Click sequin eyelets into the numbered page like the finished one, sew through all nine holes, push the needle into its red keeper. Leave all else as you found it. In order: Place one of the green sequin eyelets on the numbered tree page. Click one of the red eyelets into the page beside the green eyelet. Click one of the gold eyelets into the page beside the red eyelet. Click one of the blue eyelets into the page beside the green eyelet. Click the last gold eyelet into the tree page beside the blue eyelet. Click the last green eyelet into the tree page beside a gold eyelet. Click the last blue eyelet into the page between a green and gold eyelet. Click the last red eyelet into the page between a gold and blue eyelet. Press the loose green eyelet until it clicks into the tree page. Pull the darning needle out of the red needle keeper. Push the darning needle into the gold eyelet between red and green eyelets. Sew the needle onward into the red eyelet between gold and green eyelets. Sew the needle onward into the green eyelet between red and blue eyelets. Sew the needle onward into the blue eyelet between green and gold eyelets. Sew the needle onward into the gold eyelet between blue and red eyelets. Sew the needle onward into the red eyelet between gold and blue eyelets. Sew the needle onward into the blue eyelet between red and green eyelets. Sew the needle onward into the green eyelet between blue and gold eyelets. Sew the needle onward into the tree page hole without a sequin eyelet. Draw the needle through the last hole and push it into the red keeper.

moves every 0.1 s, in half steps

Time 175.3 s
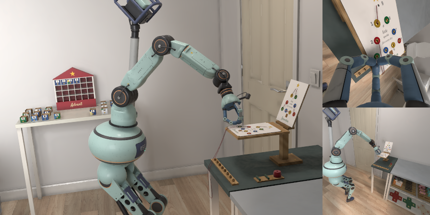C514 R581626681521577440433466434006t500490632i510506633m491504633e499533749

Rt500494500i504502500m495503500
Ri502501500
hold
R498490509m500501500
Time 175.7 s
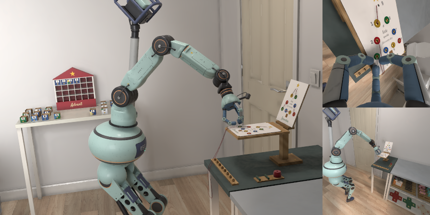C514 R581625681521577440433466434014t500485632i513507633m487507633e499533749

R495478519
R491468526499500502500
R490466528497498503500
R494476523490486512500
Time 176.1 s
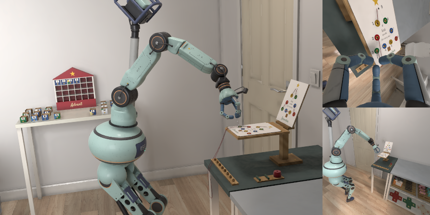C514 R579619686521576438436463433014t500485632i513507633m487507633e495529752

R497490516481476523500
R498498512477470528500
R500502513477468528500
R498502512477468528500
